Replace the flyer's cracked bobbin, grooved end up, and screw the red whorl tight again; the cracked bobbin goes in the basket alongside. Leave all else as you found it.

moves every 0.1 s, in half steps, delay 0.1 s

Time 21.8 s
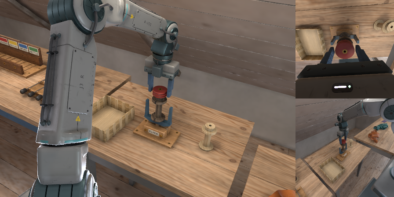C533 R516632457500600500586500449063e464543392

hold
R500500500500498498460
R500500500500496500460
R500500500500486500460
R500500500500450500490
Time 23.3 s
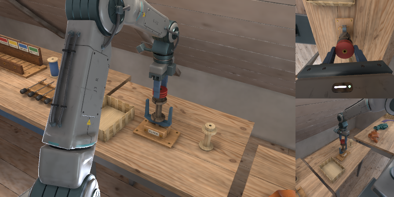C533 R517632457500600500536500593053e476540386

R498500499500390500500
R498500499500388500500
R498500499500388500500
R498500499500388500500
R498500499498390500500
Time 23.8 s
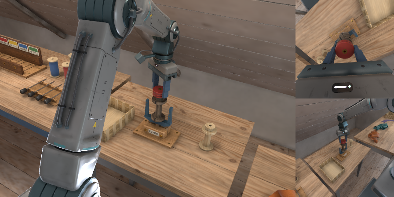C533 R517632457500600500440500580053e482539383

R498500499498390500500
R500500498500390500500
R500500498500388500500
R500500498500388498500
R500500498500390498500
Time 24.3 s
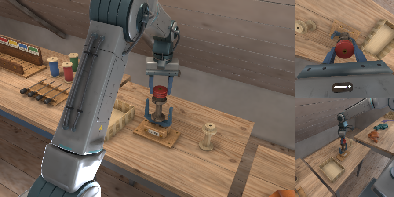C533 R517632457500600500400500491053e488539381

R500500498500390498500
R500500498500388498500
R500500498500388498500
R500500498500390500500
R500500500500390500500
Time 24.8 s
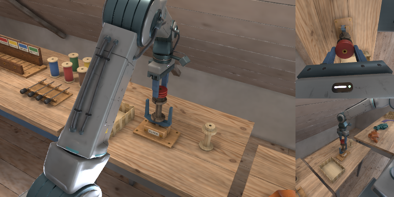C533 R516632457500600500455500411053e494540378

R500500500500388500500
R500500500500388500500
R502500500500390500500
R502500500500390500500
R500500500500388500500
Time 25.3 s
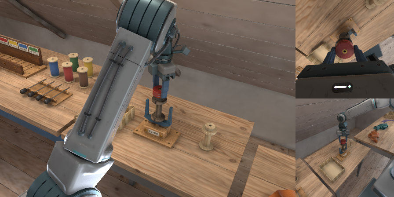C533 R516632457500600500552500414053e501542376

R500500500500396500500e519506495
R500500500500434500500
hold
R500500502500496500500
hold
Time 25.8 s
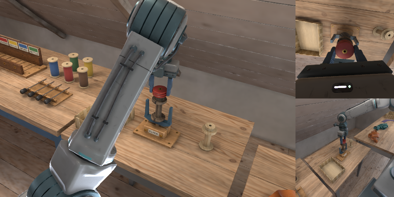C533 R516632456500600500595500468053e505543375

R500500502500500500511
R500500502500504500500
R500500500500514500500
R500500498500550500500
R500500498500588500500
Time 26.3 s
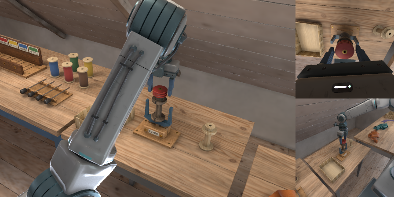C533 R517632457500600500592500460064e505543375

R500500500500606500500
R500500500500610500500
R500498500500612500500
R500498500500612500500
R500500500500610500500
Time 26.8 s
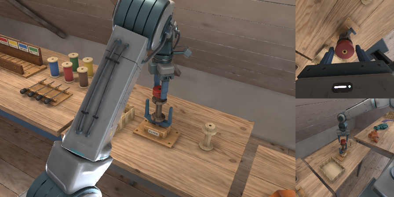C533 R517632457500600500519500402064e498541377

R500500500500610500500
R500500500500610500500
R500500500500612500500
R500500500500612500500
R500500500500610500500
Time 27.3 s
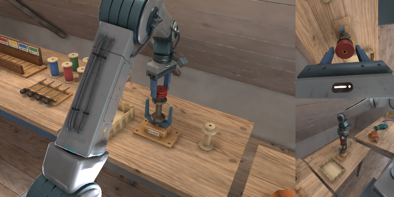C533 R517632457500600500427500432064e492539379

R500500498500610500500
R500500500500610500500
R500500500500612500500
R500500500500612500500
R500500500500610500500
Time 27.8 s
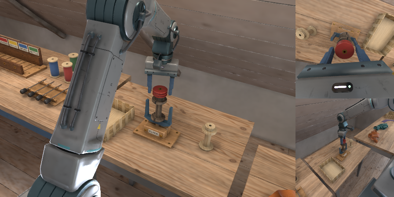C533 R517632457500600500403500526064e486539382

R500500500500610500500
R500500500500612500500
R500500498500612500500
R500500498500610500500
R500500500500610500500
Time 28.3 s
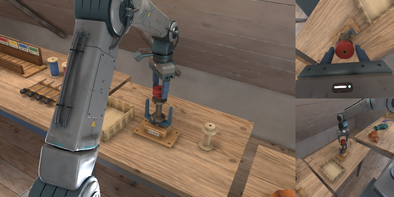C533 R516632457500600500471500596064e480539384

R500500500500610500500
R500500500500612500500
R500500500502612500500
R502500500502610500500
R502500500500610500500
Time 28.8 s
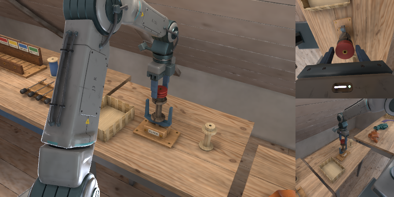C533 R516632457500600500566500575064e474540387

R500500500500610500500
R498500500500612500500
R500500498500612500500
R500500500500610500500
R500500500500602500500e466516520
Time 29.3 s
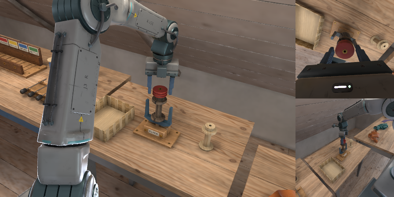C533 R517632457500600500599500484064e468542390

R500500500500566500500
hold
R502500500500504500500
hold
hold
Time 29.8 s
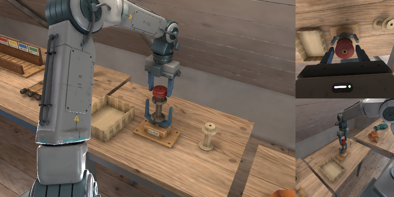C533 R517632457500600500585500447064e463544393

R500500498500496500460
R500500498500486500460
R500498500500450500460
R500498500500412500490
R500498500500392500490
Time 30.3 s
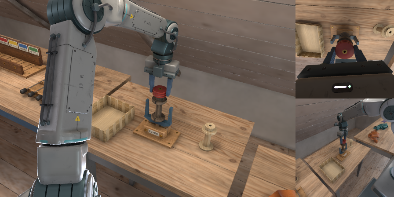C533 R517632457500600500595500470052e464543392

R500498500500390500490
R500498500500390500500
R500498500500388500500
R498498500500388500500
R498496500500388500500
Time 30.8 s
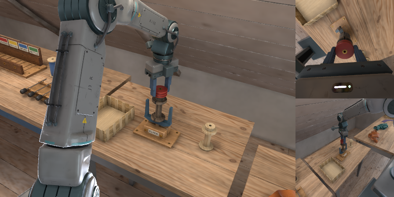C533 R517632457500600500576500564052e471541389

R498496500500390500500
R498496500500390500500
R498496500500388500500
R500496500500388500500
R500496498500390500500
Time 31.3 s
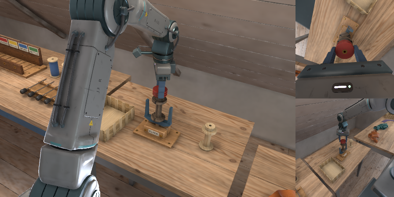C533 R517632457500600500486500599052e477539385

R500494498500390500500
R498494499500388500500
R498494499500388500500
R498494499498388500500
R500494498500390500500
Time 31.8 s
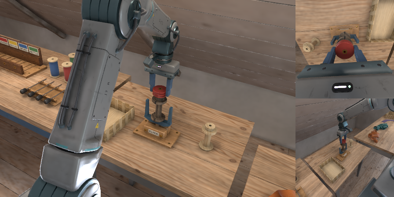C533 R517632457500600500409500540052e483539382

R500494498500390500500
R500494498500390500500
R500492498500388498500
R500492498500388498500
R500492498500388500500
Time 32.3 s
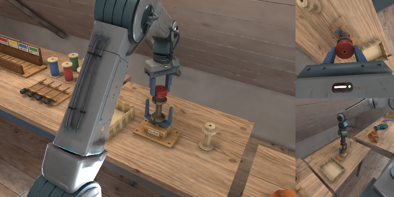C533 R517632457500600500417500444052e489539380

R500492498500390500500
R500492500500390500500
R500492500500390500500
R500492500500388500500
R500492500500388500500e517502492
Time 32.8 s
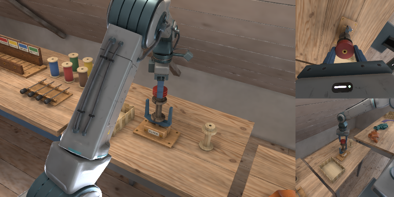C533 R516632457500600500503500400052e496540378

R500490500500388500500
R500490500500390500500
R500500500500390500500
R500502500500396500500
R500500498500434500500
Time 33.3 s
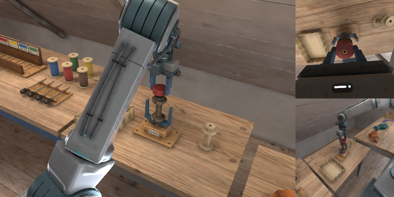C533 R517631457500600500587500450052e502541376

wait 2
R500500500500500500500
hold
R500496500
R501480498
R504462493500502500500
